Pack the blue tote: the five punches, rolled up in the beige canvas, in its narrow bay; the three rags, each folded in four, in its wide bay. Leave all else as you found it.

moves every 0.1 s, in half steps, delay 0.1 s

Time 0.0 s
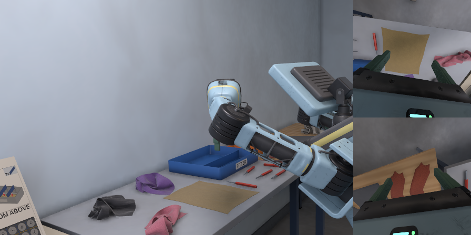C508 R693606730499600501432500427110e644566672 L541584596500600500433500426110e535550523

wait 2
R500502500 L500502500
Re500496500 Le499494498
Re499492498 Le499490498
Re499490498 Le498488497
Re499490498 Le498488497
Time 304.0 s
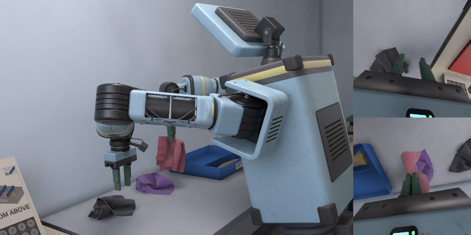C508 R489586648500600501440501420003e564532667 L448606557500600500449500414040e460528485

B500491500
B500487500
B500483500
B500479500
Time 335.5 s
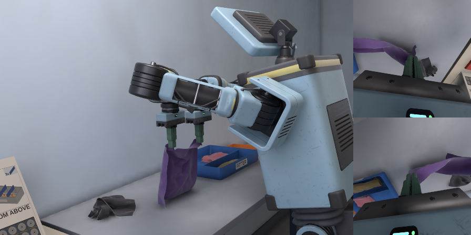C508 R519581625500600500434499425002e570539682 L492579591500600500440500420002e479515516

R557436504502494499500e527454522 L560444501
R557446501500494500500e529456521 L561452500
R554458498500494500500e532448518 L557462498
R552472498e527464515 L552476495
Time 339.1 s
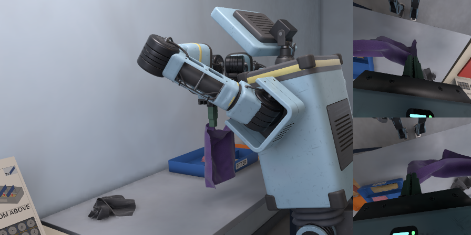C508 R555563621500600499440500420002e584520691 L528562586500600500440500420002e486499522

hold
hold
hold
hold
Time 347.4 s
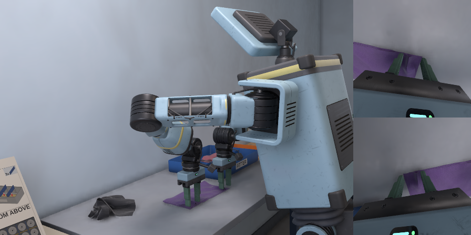C508 R543634637500600500437499423044e589562696 L507635592500600500437500422047e474540535

R500456500 L500456500
R500450500 L499448498500500500504
R500442503 L500440500
R501442502 L498440501
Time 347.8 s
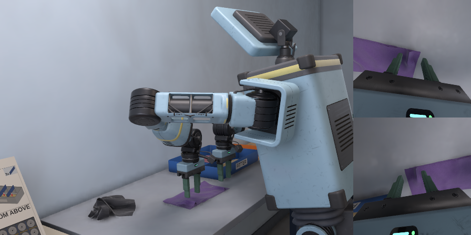C508 R543625637499600500437499423048e589557697 L507625592500600500437500422051e474535532

R500462500 L500462500
R500488500502500499503 L500488500
hold
hold
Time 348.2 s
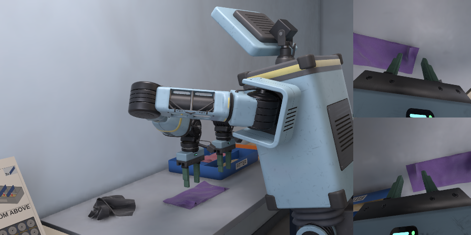C508 R543617637500600500437500423051e589553698 L507617592500600500437500422051e475531529

R500500500
hold
hold
R491502495 L469494486500496500500e502490473
R481502489 L439490471500490500497
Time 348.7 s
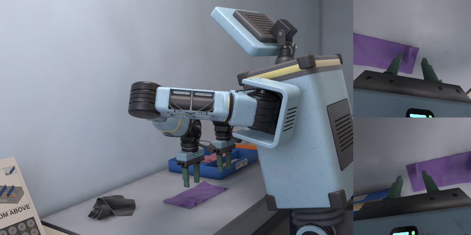C508 R543617637500600500437500423051e589553697 L506617591500600500437500422051e475531530

R476504486499500498500 L427488466500486500500
R473506485 L429490465498488501500
R468508485 L428488467498488501500
R461510483 L428488467500488500500
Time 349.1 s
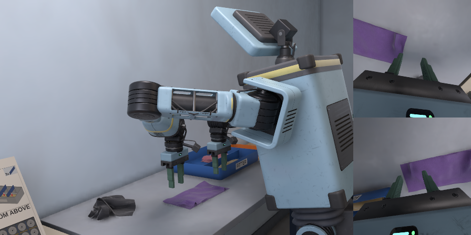C508 R537618634501600500437500423051e585554694 L491614584500600500445500417048e476529517

R453514479 L428490467500488500500e510496454
R447518475 L428490467498488501497
R446520477 L428488467500486503500
R446522477 L428488467501486502500
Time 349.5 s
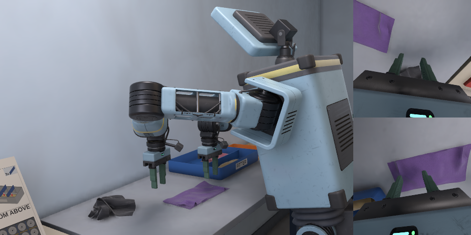C508 R526621629501600500437500423051e577556688 L475612577500600500453500412045e478529507

R451524477 L428488467500488500500
R460526481 L431488468498488501500
R469528486 L430488469498488501500
R478528492 L434488471500488500500e504496489
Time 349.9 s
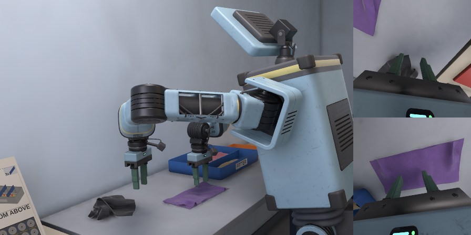C508 R517627625501600500437500423051e570559679 L460609570500600500462500408045e480531500

R489528496 L460494481
R497532500
R501534502
R502534499
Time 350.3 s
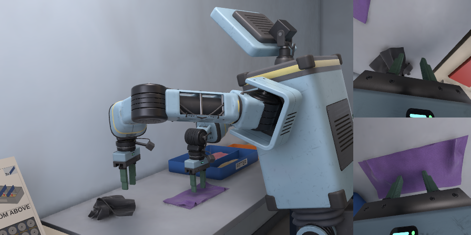C508 R514634624501600500437500423051e569563676 L453608566500600500466500406045e480530499

R500522500
R500508500
hold
hold
R500500500
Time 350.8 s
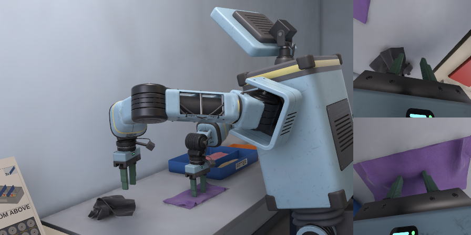C508 R515637624500600500437500423051e569565675 L453608566500600500466500406045e480530499

R500504500
R500506500
R500506500
R500506500
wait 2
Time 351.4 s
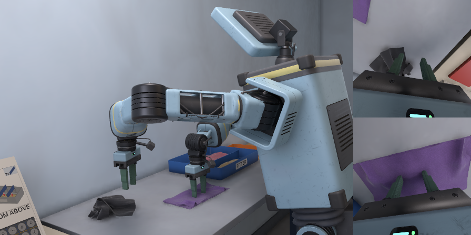C508 R515638624500600500437500423051e569565675 L453608566500600500466500406045e480530499

hold
R500506500500500500490
R500506500500500500490
hold
R500504500500500500497
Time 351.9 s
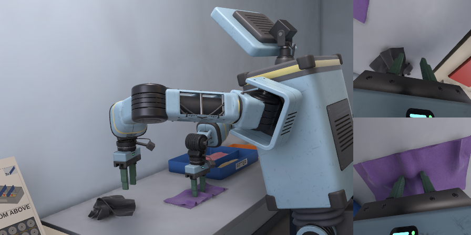C508 R514638624500600500437500423041e569565675 L453608566500600500466500406045e480530499

hold
hold
R500504500500500500490
R500506500500500500490
